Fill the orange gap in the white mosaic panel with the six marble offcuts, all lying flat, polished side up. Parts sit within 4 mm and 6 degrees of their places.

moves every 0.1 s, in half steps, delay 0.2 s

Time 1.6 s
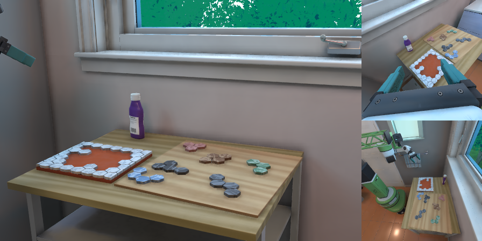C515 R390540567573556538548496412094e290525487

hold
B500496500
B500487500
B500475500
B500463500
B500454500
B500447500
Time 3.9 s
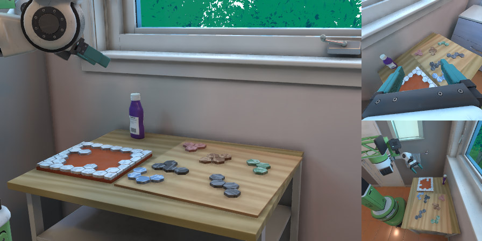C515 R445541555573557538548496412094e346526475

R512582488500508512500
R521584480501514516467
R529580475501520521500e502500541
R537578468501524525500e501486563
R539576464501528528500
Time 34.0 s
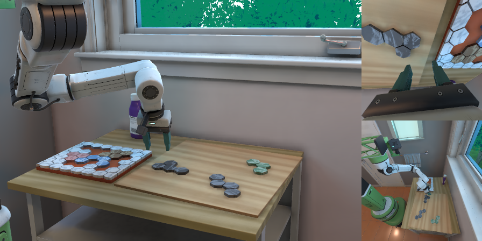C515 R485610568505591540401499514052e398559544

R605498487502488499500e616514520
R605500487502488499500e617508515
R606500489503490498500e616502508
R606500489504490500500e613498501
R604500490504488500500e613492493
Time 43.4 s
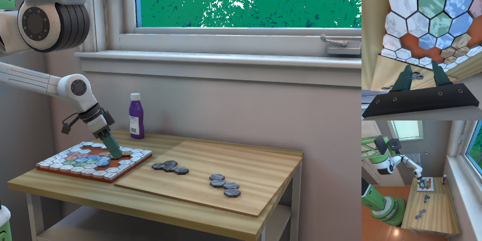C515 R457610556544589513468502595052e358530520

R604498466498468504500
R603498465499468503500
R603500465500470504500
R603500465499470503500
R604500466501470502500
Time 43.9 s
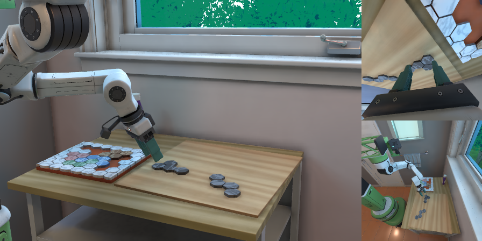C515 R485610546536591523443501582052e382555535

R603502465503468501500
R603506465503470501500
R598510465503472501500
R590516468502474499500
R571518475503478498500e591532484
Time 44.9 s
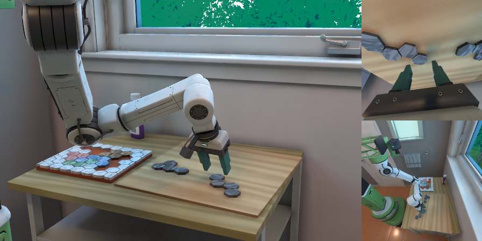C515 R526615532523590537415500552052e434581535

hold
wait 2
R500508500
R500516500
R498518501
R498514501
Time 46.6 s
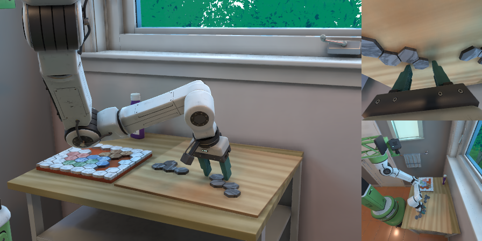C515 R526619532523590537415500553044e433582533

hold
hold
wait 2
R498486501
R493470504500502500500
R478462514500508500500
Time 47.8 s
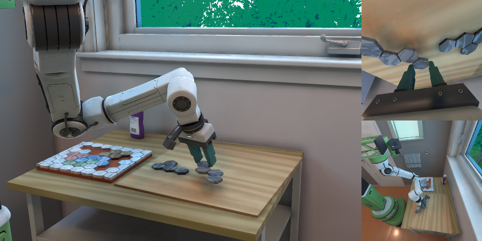C515 R513610540529589534426499567037e416573540

R408498552498534501500e373426492
R408500552498536501500e382420484
R408500552499536498500e393416479
R409500551499536498500
R408500552500536500500
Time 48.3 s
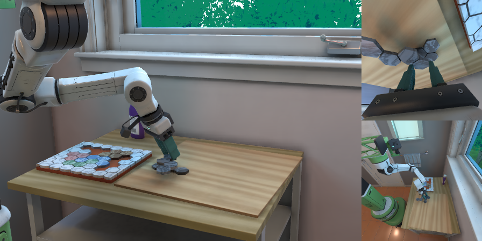C515 R490610553538590523449500586037e388558538

R409502551500534500500
R413508549500534500500
R420514545500532500500
R436516537500526500500
R455514526500518500500
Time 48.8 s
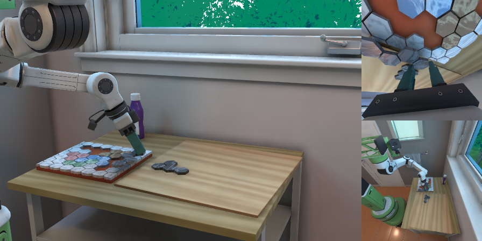C515 R464612568543590508482500598037e366536530

R475510513500510500500
R489506505500504500500
hold
R500500500
hold
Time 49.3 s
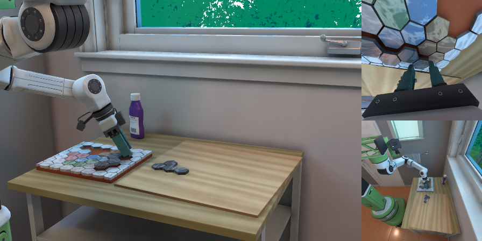C515 R457614572544590504490500600037e365537527

R500498500498502501500
hold
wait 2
R499502498
R499504498503500501500
R499506498502500496500
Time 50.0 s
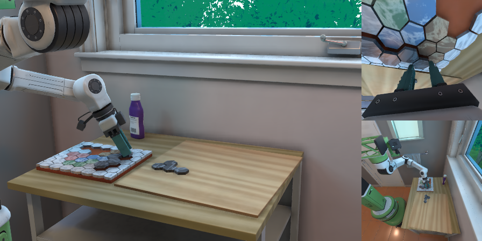C515 R457614572544590504491500600037e365537528

R499506498500500493500
R499504498500500493500
R500502500500500493500
hold
R500500500
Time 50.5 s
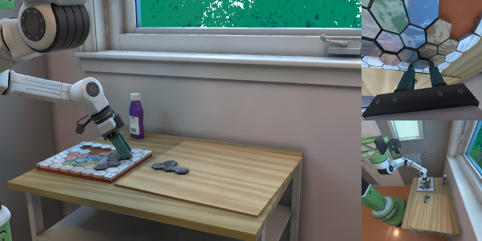C515 R457616572547588505491499600037e364540524

hold
hold
R500500500500500500515
hold
hold
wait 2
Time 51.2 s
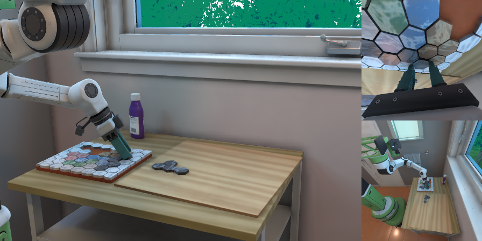C515 R457617572549587505491499600043e364541523

hold
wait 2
R501488497499498498500
R502476496497494499500
R505470497491486501500e496476509
R508470497488478500500e497476511
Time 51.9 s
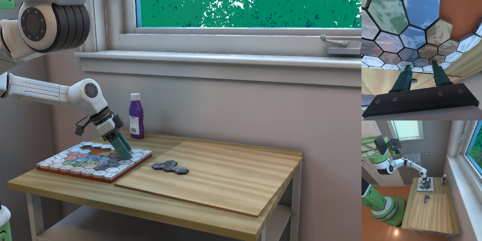C515 R457616572550587505491500600052e363541523

R510478494485472498500e500486507
R512488493481470500500e503494508
R514494492481468500500e505498509
R514498492480468498500
R512500493480468498500
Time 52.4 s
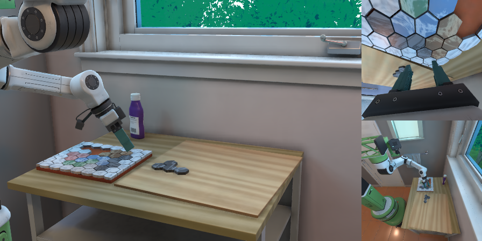C515 R459609570549587505470512595052e363537525

R512500493481466500500
R512500493483466499500
R512498493483468499500
R512498493481468500500
R514500492481468500500e505500509
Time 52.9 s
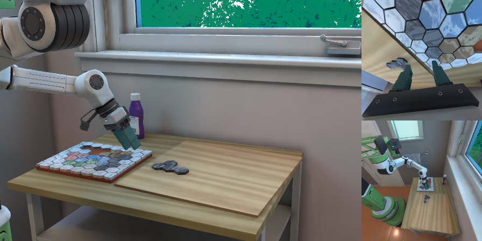C515 R463609568548587504443528577052e365538526

R514500492481468500500
R512500493481466500500
R512500493481466500500
R512500493481468500500
R512500493483468499500
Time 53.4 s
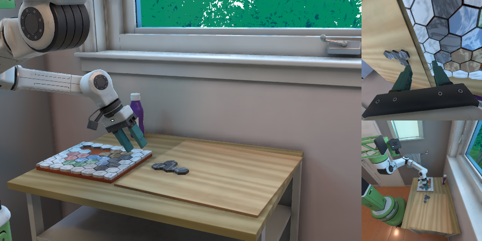C515 R466609566547588504423539550052e366539528

R514498492483466499500
R514498492481466500500e508508505
R513500494481468500500e507504507
R512500493483468499500
R512500493483468499500
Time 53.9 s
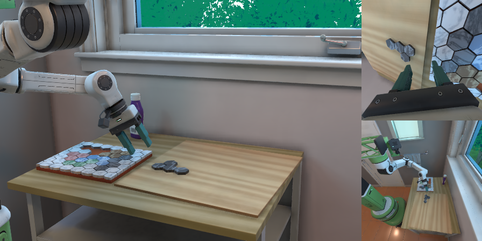C515 R469609564547588503413546516052e368542529

R512500493481466500500
R512500493481466500500
R512498493482468502500
R514498492482468502500
R514500492483466499500
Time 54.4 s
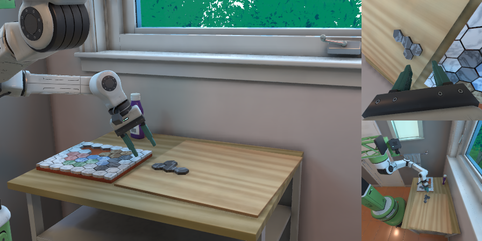C515 R473610562546589502413546481052e370545529

R512500493483466499500e507512500
R512500493481466500500
R514500492482468502500
R512498493484468501500
R512498493483466499500
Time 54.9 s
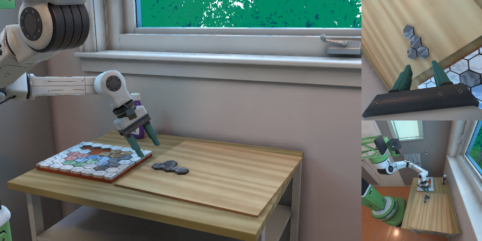C515 R476609560546589501425539447052e373549530

R512500493481466500500
R512500493482466502500
R512500493484468501500e510512501
R514498492484468501500
R514500492484466501500
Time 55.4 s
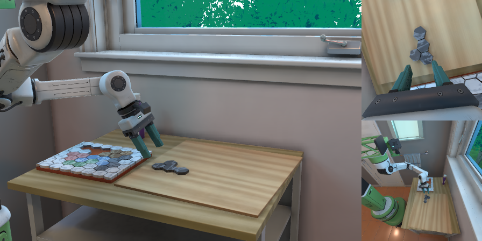C515 R480609558545589501448526419052e376555529

R514500492481466500500
R512502493481466500500
R512506493484466501500
R512510493485468502500
R510516494487472501500e513518494
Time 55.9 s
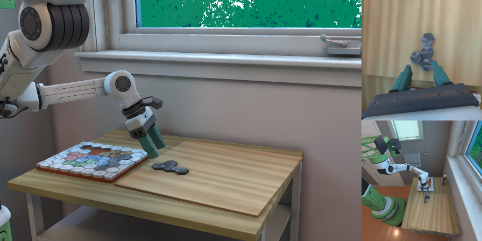C515 R483610556544590500474513404052e379559528

R509518495488478500500e509516495
R507518496491484501500e507516493
R503512498496490500500e506510494
R502506499497496499500
hold
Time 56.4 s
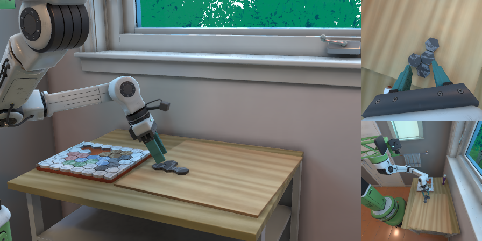C515 R485614555544590500498501400052e382565526

R500500500500500500500
hold
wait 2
R499508498
R497516499
R498518501
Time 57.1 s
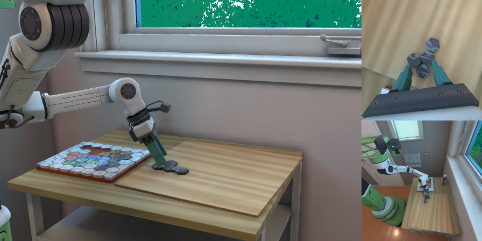C515 R486615555544590500500500400052e383566525

R500514500500498500500
R500508500
hold
hold
hold
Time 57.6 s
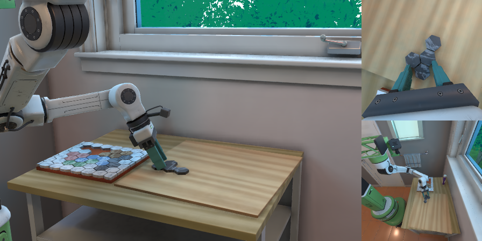C515 R485619555544590500500500400052e383567524

R500498500500500500473
hold
hold
hold
hold
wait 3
